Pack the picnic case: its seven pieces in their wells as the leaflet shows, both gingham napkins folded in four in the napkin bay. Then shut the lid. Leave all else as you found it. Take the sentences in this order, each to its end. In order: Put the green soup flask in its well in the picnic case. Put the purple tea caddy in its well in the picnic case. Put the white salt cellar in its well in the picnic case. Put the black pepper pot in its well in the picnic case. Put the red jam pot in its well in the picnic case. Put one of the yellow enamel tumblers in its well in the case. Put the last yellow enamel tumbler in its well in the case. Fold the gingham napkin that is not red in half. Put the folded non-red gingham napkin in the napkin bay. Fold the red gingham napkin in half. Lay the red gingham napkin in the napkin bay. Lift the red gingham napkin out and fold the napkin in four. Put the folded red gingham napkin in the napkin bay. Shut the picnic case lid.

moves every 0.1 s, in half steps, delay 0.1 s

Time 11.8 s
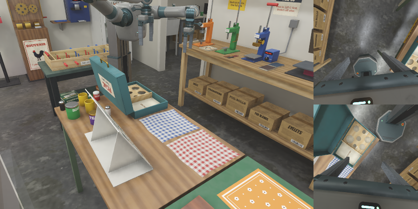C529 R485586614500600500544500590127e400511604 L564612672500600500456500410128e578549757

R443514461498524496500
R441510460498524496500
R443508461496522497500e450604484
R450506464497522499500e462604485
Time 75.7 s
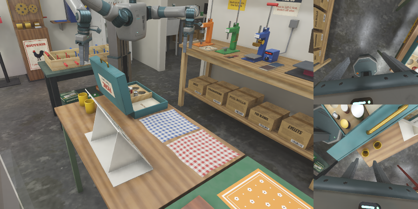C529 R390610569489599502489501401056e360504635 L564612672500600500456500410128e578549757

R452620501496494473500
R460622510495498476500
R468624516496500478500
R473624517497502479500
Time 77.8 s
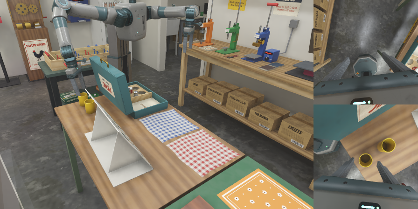C529 R380661572517599499491500400090e347537631 L564612672500600500456500410128e578549757

R504548503e511532477
R501534502497502499500e511520481
R501516502e507512488
hold
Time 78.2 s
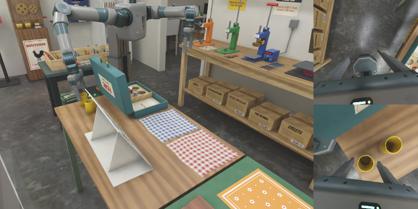C529 R380669572517598498491500400090e348540628 L564612672500600500456500410128e578549757

R499498503500500500500
hold
hold
R501498502500500500460
R501498502500500500460
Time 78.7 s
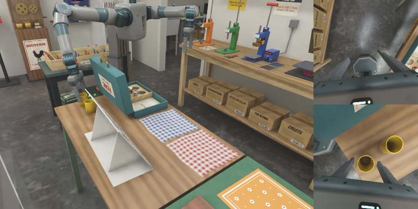C529 R380670572518598498491500400090e348541628 L564612672500600500456500410128e578549757

R499498503500500500460
R499498503500500500490
R499492503500500500490
R499480503500500500490
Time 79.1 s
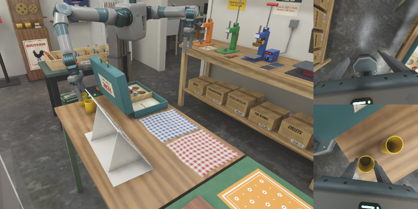C529 R380670572518598498491500400059e349541628 L564612672500600500456500410128e578549757

R498458501499498498500
R497430495498494496500
R496402487498490492500
R496382478500486487500
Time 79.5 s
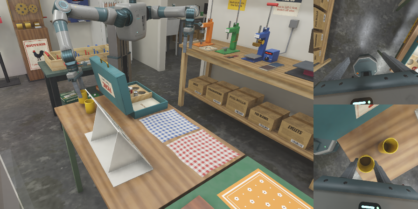C529 R380662571519598498493500400059e347538630 L564612672500600500456500410128e578549757

R498372472500484482500
R500368471499480480500e476502534
R503366474499478480500
R508364479501478479500
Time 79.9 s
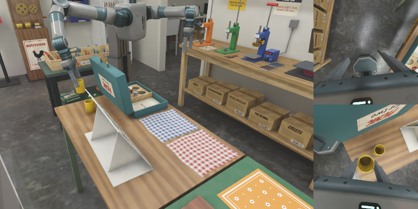C529 R380640566528596501503500400059e342535638 L564612672500600500456500410128e578549757

R515364484502476481500
R523364491502474481500
R532366502503472483500
R544372519505470487500
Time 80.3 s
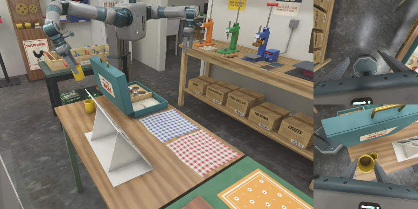C529 R382616563538592506518499402059e341533640 L564612672500600500456500410128e578549757

R557380535504468489500
R570392549503468492500
R580406559502468495500
R589422570503470496500
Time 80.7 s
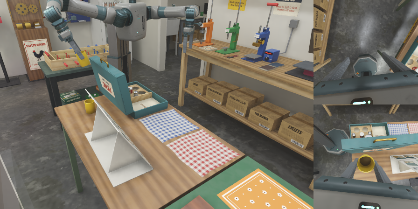C529 R395594570541590517539499408059e343526641 L564612672500600500456500410128e578549757

R594440577502470499500
R599458581502472499500
R602480582502474499500
R605504580501478497500
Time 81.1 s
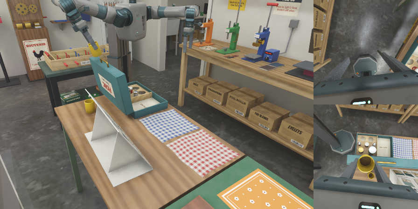C529 R410586581537590523553500415059e344522641 L564612672500600500456500410128e578549757

R604530574501480497500
R599554568499484498500
R592574562500488500500
R584586560498492501500
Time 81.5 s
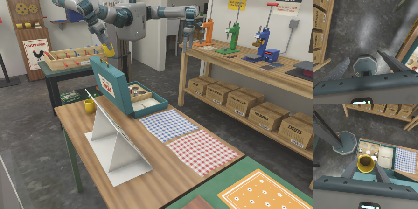C529 R430594595534590528563500422059e347522637 L564612672500600500456500410128e578549756

R577594559497494504500
R570598558494496505500
R566600559493496508500
R563600561491496509500e547520440
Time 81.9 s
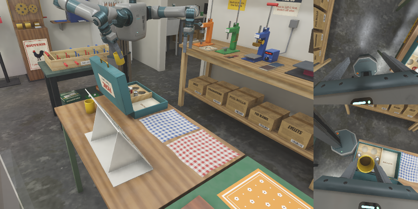C529 R441609603530592527565500424059e351524631 L564612672500600500456500410128e578549756

R561600562490496511500e554526432
R559600563488496512500
R556600562488496512500
R554602563485496511500
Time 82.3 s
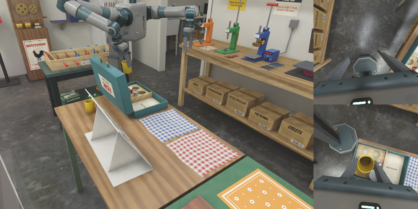C529 R452628614522595521567501426059e360528620 L564612672500600500456500410128e578549756

R551604560487494511500
R545608556487494511500
R538606546489494510500
R524594531
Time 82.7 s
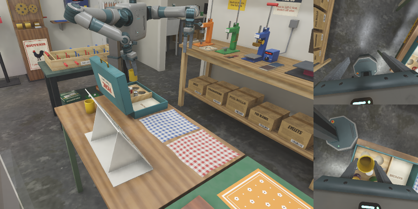C529 R461647624515598515570500428059e374540606 L564612672500600500456500410128e578549756

R510572517
R501540506498500501500
hold
hold
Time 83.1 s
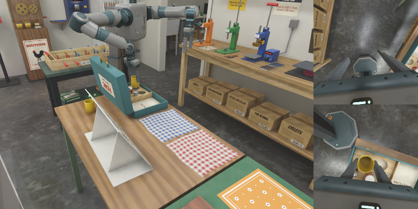C529 R464659626513598513571500429059e382553600 L564612672500600500456500410128e578549757

R499498503
hold
R499500503
R498506501
R500512500
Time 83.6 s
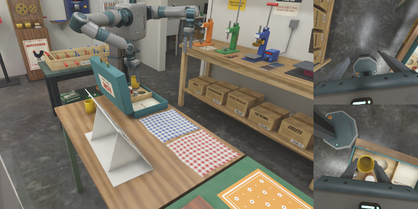C529 R464659626513598513571500429059e383553600 L564612672500600500456500410128e578549757

R500516500
R501516502
R499522503
R499526503
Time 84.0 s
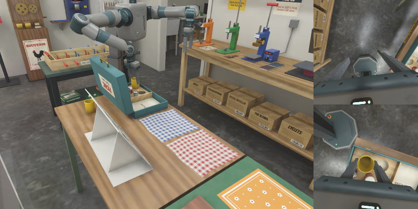C529 R464663626513598513571500429059e384555599 L564612672500600500456500410128e578549756

R499528503
R499524503
R499514503
hold
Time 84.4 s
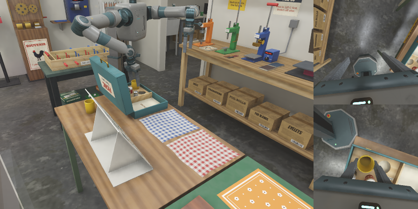C529 R464668626513598513571500429059e385557598 L564612672500600500456500410128e578549756

hold
hold
R499498503500500500531
hold
hold
